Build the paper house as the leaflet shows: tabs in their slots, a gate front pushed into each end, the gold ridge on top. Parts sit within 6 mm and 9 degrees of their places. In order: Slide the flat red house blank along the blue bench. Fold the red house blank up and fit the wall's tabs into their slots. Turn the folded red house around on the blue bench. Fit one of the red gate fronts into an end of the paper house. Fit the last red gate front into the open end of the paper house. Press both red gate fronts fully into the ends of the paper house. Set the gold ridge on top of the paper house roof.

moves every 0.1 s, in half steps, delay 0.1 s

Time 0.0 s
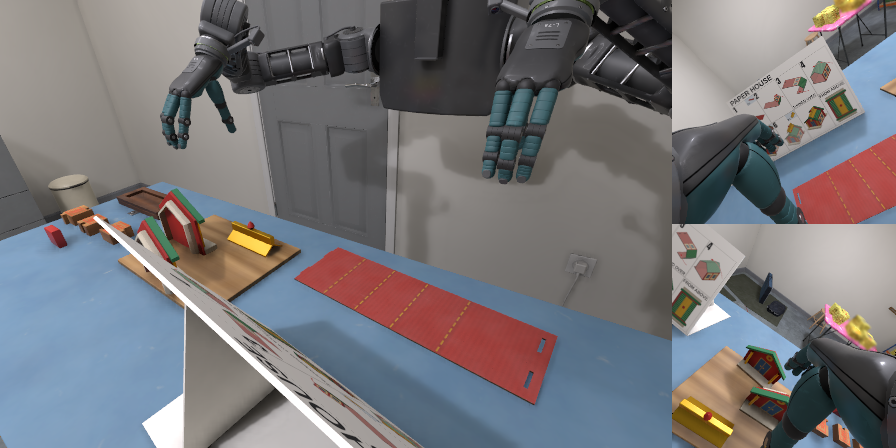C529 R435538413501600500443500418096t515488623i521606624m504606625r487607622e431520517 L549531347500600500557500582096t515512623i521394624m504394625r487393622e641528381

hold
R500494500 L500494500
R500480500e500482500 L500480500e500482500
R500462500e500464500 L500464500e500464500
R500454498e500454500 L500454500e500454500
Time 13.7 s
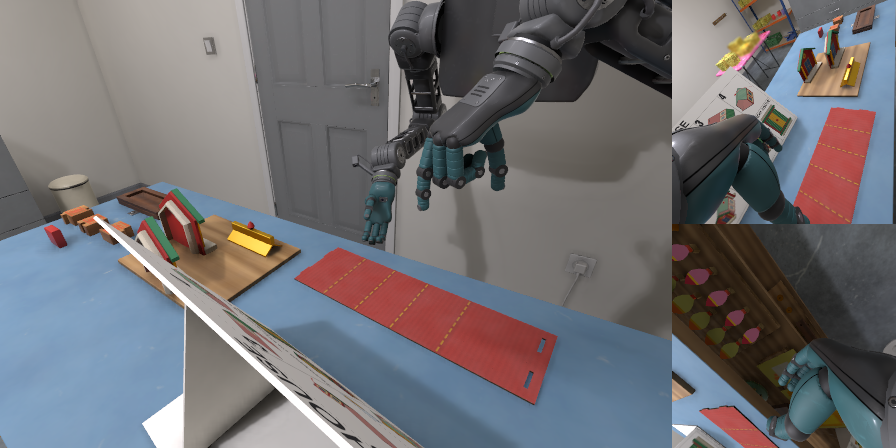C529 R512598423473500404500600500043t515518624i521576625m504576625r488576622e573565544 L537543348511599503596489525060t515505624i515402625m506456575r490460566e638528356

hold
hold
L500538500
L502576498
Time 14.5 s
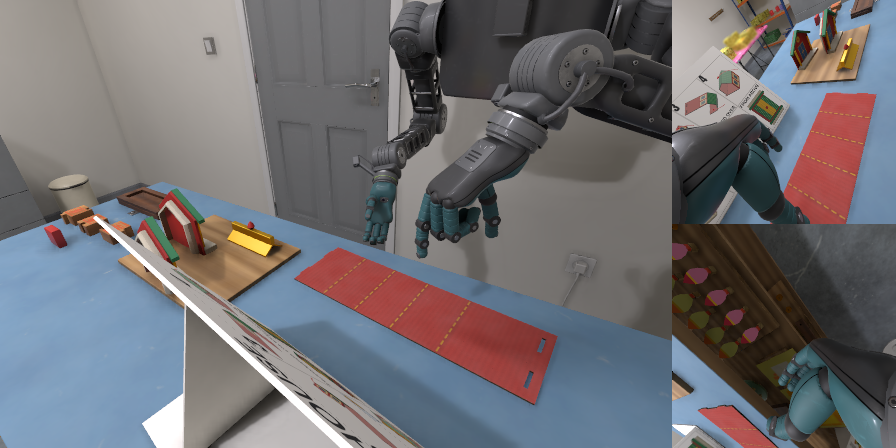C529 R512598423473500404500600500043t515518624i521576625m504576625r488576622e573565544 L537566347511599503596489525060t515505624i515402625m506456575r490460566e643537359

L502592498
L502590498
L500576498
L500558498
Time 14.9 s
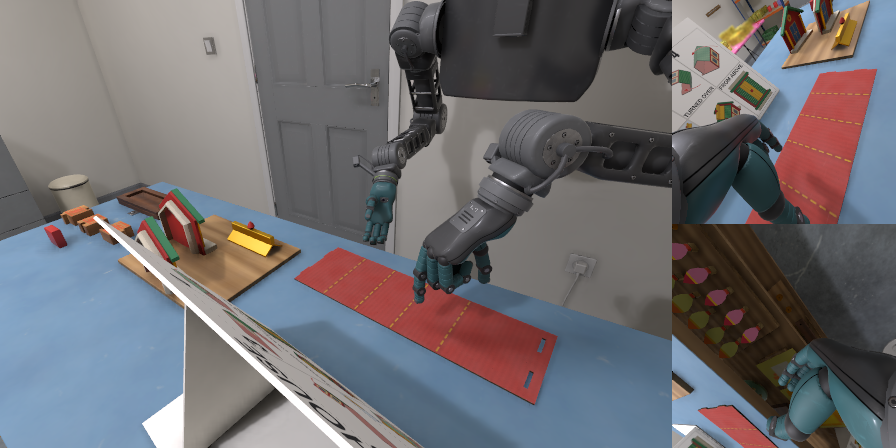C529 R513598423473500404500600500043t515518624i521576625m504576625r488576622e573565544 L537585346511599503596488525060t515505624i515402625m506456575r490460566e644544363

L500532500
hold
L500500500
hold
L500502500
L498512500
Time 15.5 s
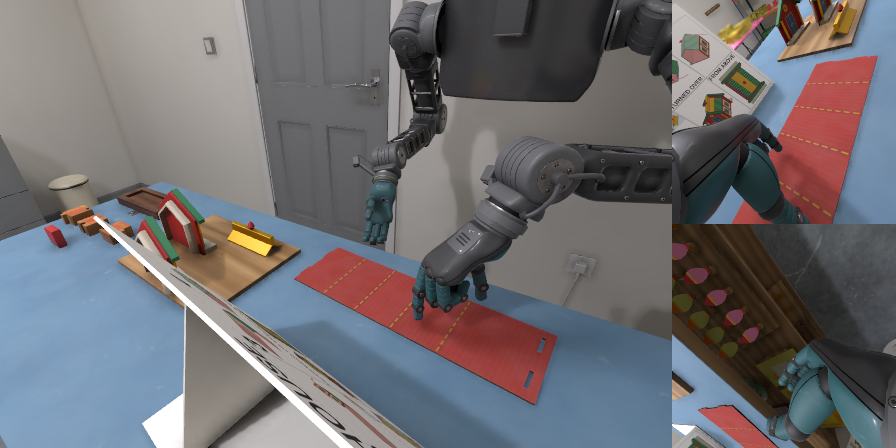C529 R512598423473500404500600500043t515518624i521576625m504576625r488576622e573565544 L537589346511599503596489525060t515505624i515402625m506456575r490460566e645545364

L498522500
L498528500
L498528500
L500524500
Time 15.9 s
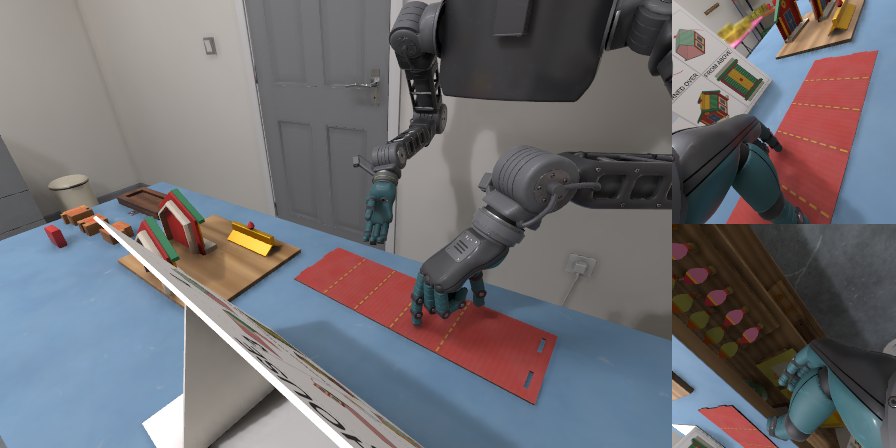C529 R513598423473500404500600500043t515518624i521576625m504576625r488576622e573565544 L537592346510599502596490525060t515505624i515404626m506456575r490460566e644546365

L506522503
L515516517501498494500
L525514534i500495499
L533510553
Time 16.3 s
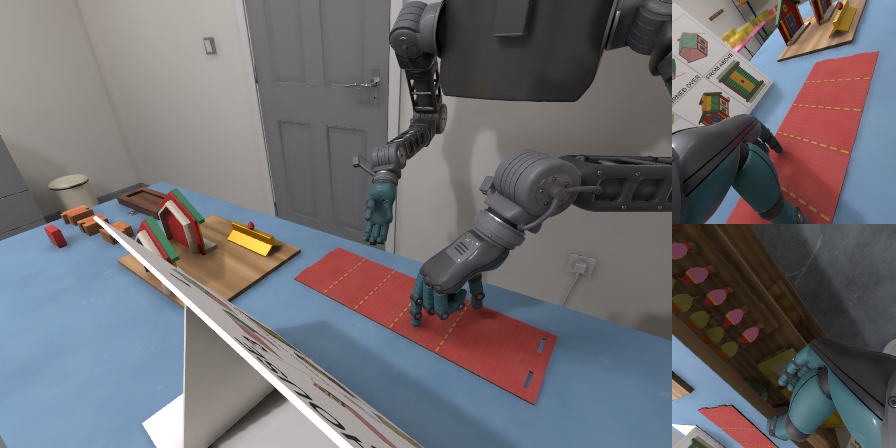C529 R512598422473500404500600500043t515518624i521576625m504576625r488576622e573565544 L538593347508600502596491526062t515505624i513400625m506456575r490460566e647547365

L542510567
L546510572i502505502
L548510572i502507502
L544510569i503510503
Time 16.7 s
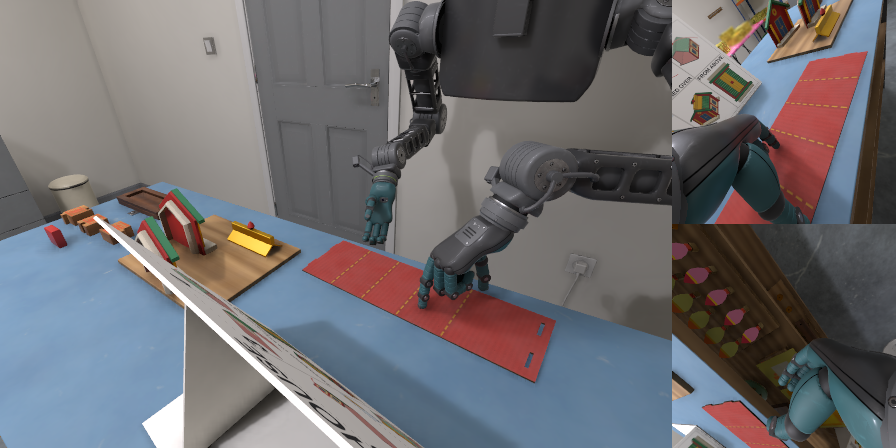C529 R512598422473500404500600500043t515518624i521576625m504576625r488576622e573565544 L545593360509600502596491526064t515504624i514395623m506456575r490460566e656550368

L537510557i503511503
L523510536i503511503
Li503512503
Li503513503
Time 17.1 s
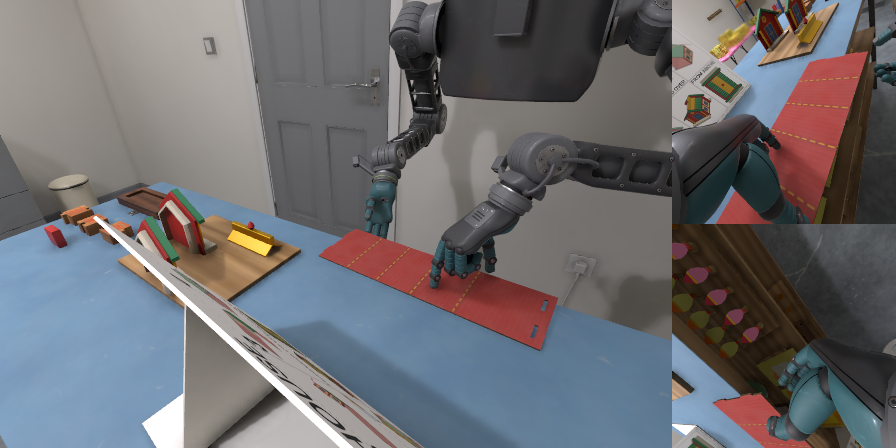C529 R512598422473500404500600500043t515518624i521576625m504576625r488576622e573565544 L550593369509600502596491526063t515504624i514398624m506456575r490460566e660551369

L506512505i503513503
R502500502t500504500i500496500m500495500r500495500 L509508507i503513503
R501500492500502500500t500510499i500494499m500497499 L509490507i502513502
R500500480500504500500t500504500i500496500m500496500 L508472503503504494500i502512502
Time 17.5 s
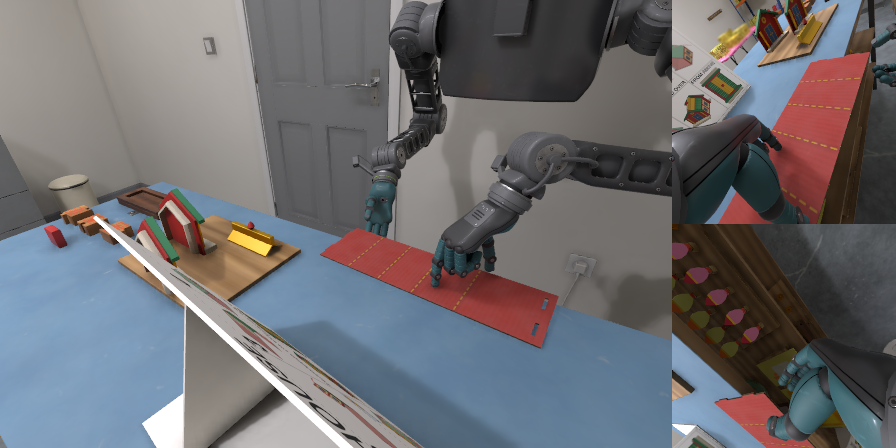C529 R512598422473500404500600500039t515520624i521574625m504574625r488574622e573565543 L550592370509600502596491526060t515504624i516403626m506456575r490460566e660550369

R498498472500504500500t501514497i500492498m500496499r500499500 L505466488508514495500i500504500
R498496470500504500500t500498501i500501501m500501501 L502474474514524497500i499493499
R498498476t501511498i500494499m500497499e500510478 L494488472518528499500i498491498
R499500484500502500500t499493502i500504501m500501501e491508489 L486498477518528501500
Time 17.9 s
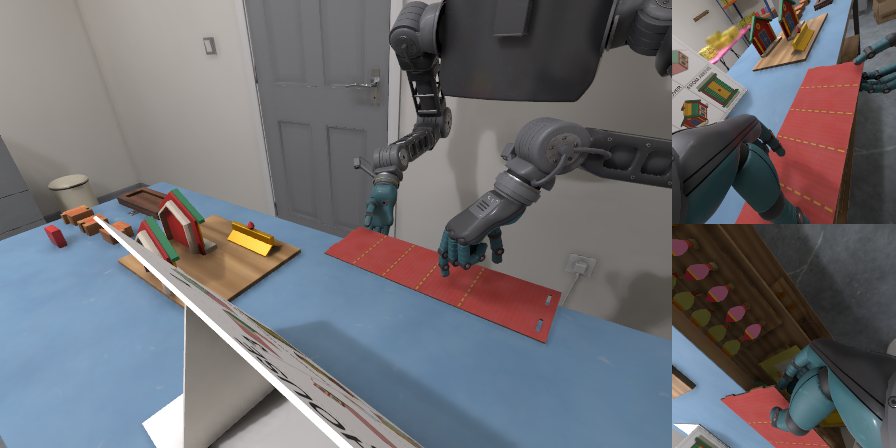C529 R512598417470500405500600500027t516528623i521569625m504571625r488572622e575568537 L551587367512599508598487514058t515505624i516408626m506456575r490460566e659547366

Re492506497 L487500487512518501500i499496499
hold
R502500500
hold
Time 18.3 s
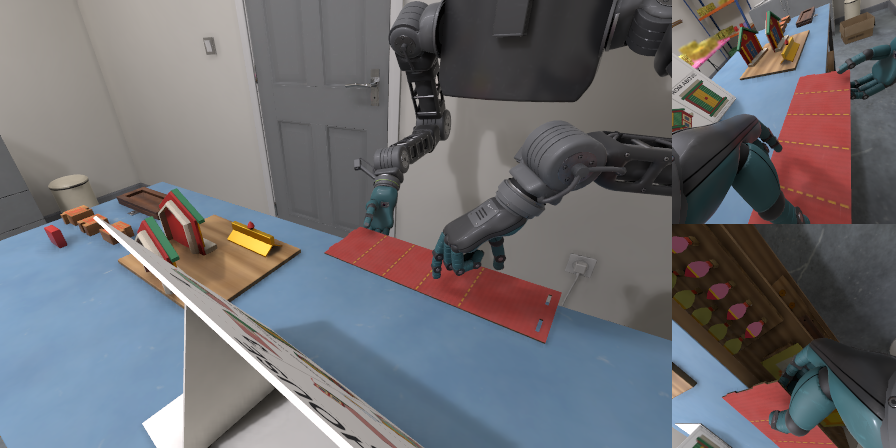C529 R511598415470500405500600500033t515523625i521571625m504571626r488572622e574569536 L549587365513598513599487502061t515505624i515402625m506456575r490460566e656546365

R500500498t500506500i500495500m500494500r500495500 L498500500500502500500t500493500i500508500
R501500492e492504499 L487502489506512501500t500487500i500514500
R505502486t500506500i500495500m500494500r500495500e486506497 L476502478512522505500t500487500i500513500
R503502484t500505500i500495500m500494500r500495500e487506493 L469502470516526505500t500488500i500513500
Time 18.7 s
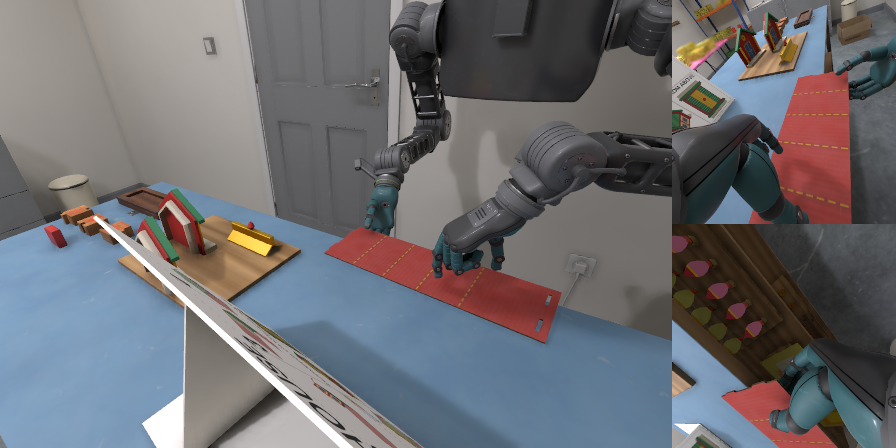C529 R512598414470500405500600500024t515528625i521567625m504566626r488567622e573570536 L548587364513598516599487496047t515496624i515412625m506456575r490460566e653546365

R501500488500498500500t500504500i500495500m500494500r500495500e495506492 L469502470516528503500t500489500i500506500
R501502494t500504500i500495500m500494500r500495500e500504494 L472504474516528501500t500495500i500505500
Rt500505500i500495500m500494500r500495500e500502498 L476504478518530499500t500497500i500504500
Rt500505500i500495500m500494500r500495500 L483506483518530499500t500498500
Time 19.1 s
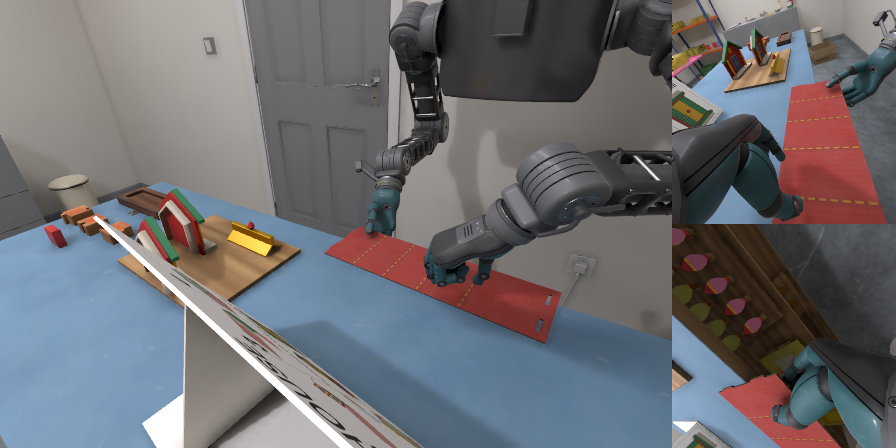C529 R513598412470500405500600500013t515533625i521561625m504559626r488562622e572570535 L542588358516596525596491474032t515485624i515421625m506456575r490460566e640545364

Rt500505500i500495500m500494500r500495500 L487506487516530501500t500497500i500504500
Rt500505500i500495500m500494500r500494500 L499510492516530501500t501484497i502516497m500500497r500500498
Rt500505500i500495500r500494500 L509512491518530499500t500495500i500506500m500500499r500500499
Rt500501500i500494500m500499499r500495500 L519516488518528499500t499502500i499496500m500500501r500500501
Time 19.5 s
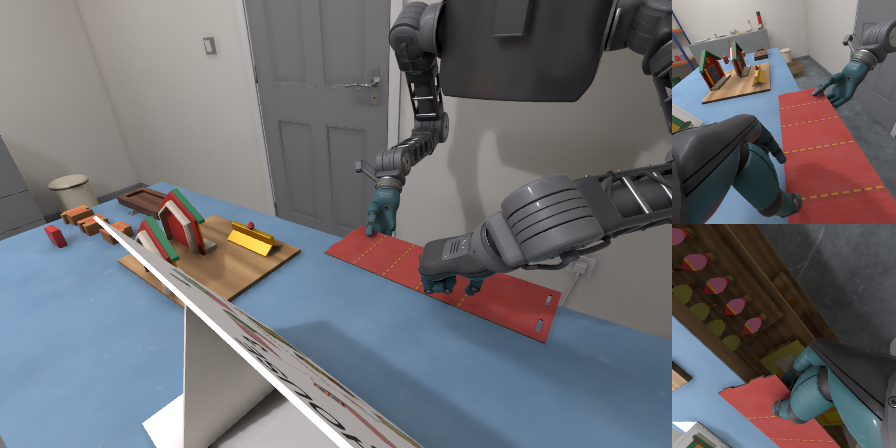C529 R512598412470500405500600500002t515538625i521556626m504553626r488555622e572570535 L541589356522592533588496452018t516477623i516432624m506456573r490460565e629542365

Rt501510496i500495498m500495497r500493500 L523516486514526499500t499508501m500500502r500500501
Rt503528487i499487493m501490494r501494498 L519512488508516499500
Rt506542475i498479488m501486493r501493497 L508504495504506500500
Rt507545472i498477487m501486493r501492496
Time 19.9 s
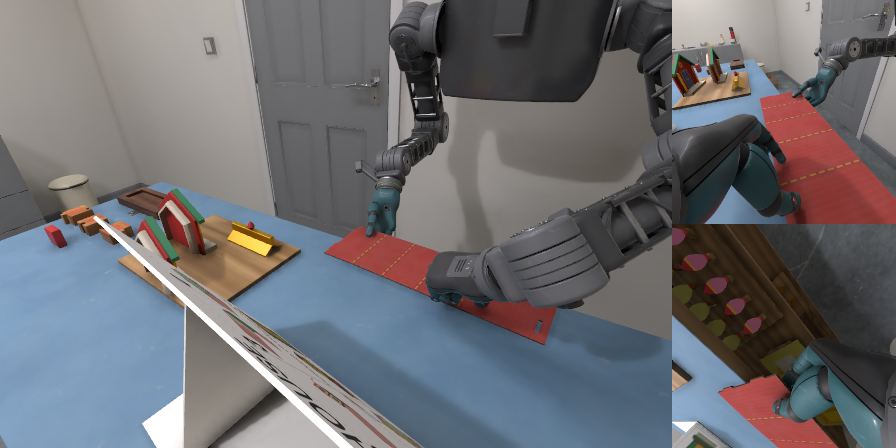C529 R512598412470500404500600500000t515539624i521552625m504552625r487551623e572570535 L545592354528588538580500440027t515482624i515424625m506456574r490460566e624541366

hold
Rm500486492
Rr502492496
R502500500 L496504498500504500500
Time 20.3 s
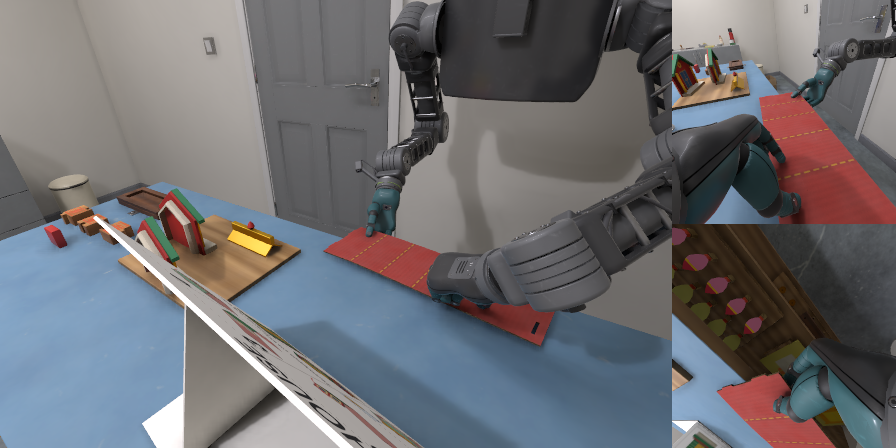C529 R512598412470500404499600500000t515540624i521552624m505551625r486550622e572570535 L545591354528588538580501440028t515483624i515423625m506456574r490460566e623541366

L488512495500508500500
L484518497500508502500
L492522499
R500500500504500506500 L500526500
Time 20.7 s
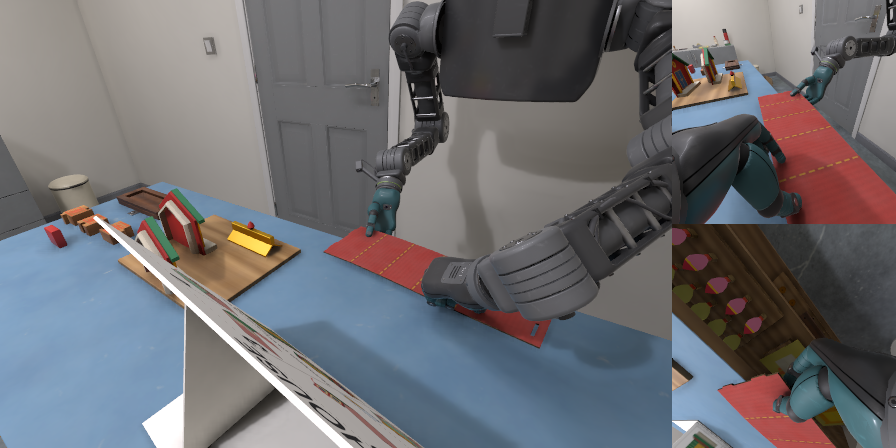C529 R512598412470500404499600500000t516540624i521552624m506551625r487550622e573570535 L542593353529588537577501436029t518484624i515424625m506456574r490460566e617539367

R500496500515500517500e501502494 L504530504t496495500i500503500m500500499
R502492500522500524500e499504492 L506532503t496488499i500509499m500500497r500500498
R502488500524500528500e491508493 Lt496480497i500516497r500500497
R502488500525500530500t505542473e491510491 Lt496473495i501522495m500500497
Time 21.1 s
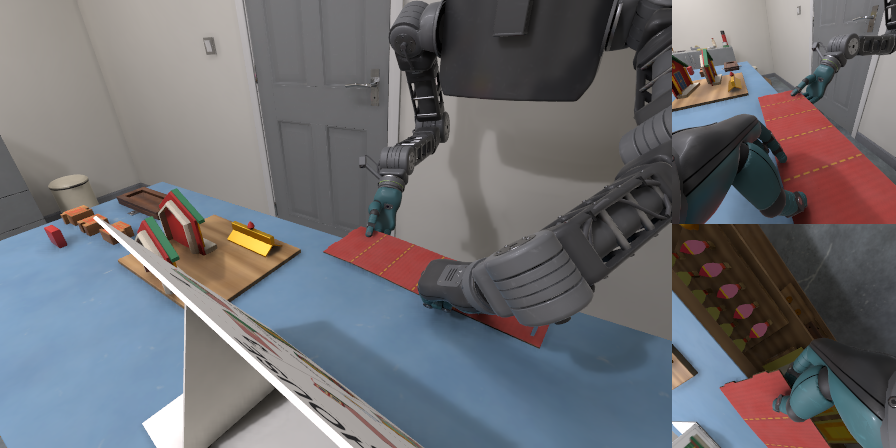C529 R512598412470507405486598512000t517541624i521553625m506551625r487548621e573571533 L542594353529588537576502435029t522485624i518425625m506456573r490460565e615538368

R502488500525500530500e495508486 Lt495475495m500500497r500500497
R504488500525502530500t504541473i498475486e497508484 Lt495491498i499514498m500500497r500500497
R506490500525502530500e489508487 Lt496506502i498504500m500500497
R506490500525500530500e491508487 Lt497512503i498495502m500500497r500500497
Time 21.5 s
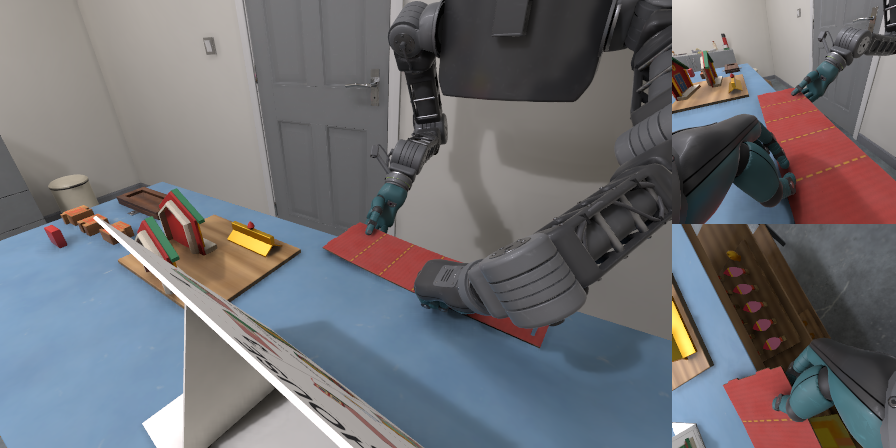C529 R512596412467517407465589529000t518542624i521554625m506550625r488546620e571572531 L541594354527589537576504436000t519461620i518439622m506456569r490460561e615539368

R504490500525500530500t502540474i498472485r501498499e501506482 Lt497509503i498498502m500500497
R506492500526500528500e491508483 Lt497510504i498496503m500500497r500499498
R508492499526500528500e471514486 Lt497517504i498489503m500500499
R508490497525500530500i498471483r500501500e473514486 Lt497518504i498488503m500500501r500499501
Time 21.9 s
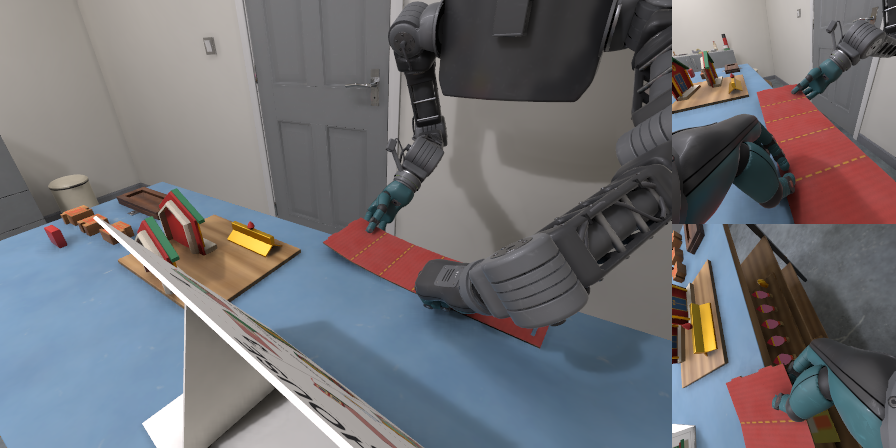C529 R513594411462527411448573544000t518542623i521556626m506550625r489544619e568574527 L541594354527589537576504436000t518461620i518439622m506456565r490459559e616538368

R508488497525500530500t501539475i498471484m499488493r500499499e488510481 Lt497519504m500500503r500500502
R510482495525500530500e498506478 Li498487503m500500503r500500503
R512478495525500530500m500490494r500499500e500506476 Lt497520504m500500503r500501503
R513474493525500530500t500539475m502493496e500506474 Lm500500503
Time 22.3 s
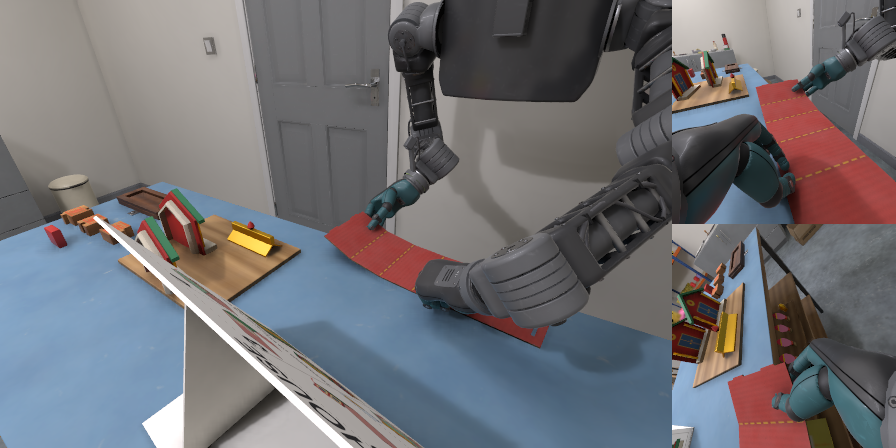C529 R513591411456533417434551555000t519543623i521556626m503547624r489543618e567576523 L541594354527589537576504436000t518461620i518439622m506456568r490459561e616538368

R515474491525500530500t499539475i498470483m502495497e490508473 Lr500500502
R517474491525500530500e466514473 Li497487503m500500502
R517476489525500530500m500492495r500499500e456516472
R517476489525500530500t498537476m501491495e449516466 Lm500500501r500500501
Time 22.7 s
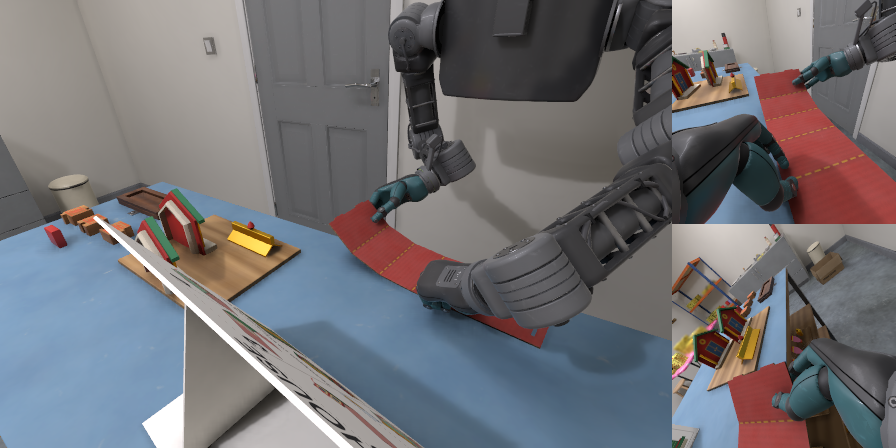C529 R516585409448537423426525562000t519544623i521557626m503549624r489543619e562579517 L541594353528589537576503436005t520466621i518436623m506456571r490459563e616538368

R519478486527500530500e459510467 Li498489503m500500501
R521480484527498530500e477506468
R523480484524498528500t497537476i498468482m502492496r500498499e492504471 Lt496515503m500500501
R523482484524500528500e494504470
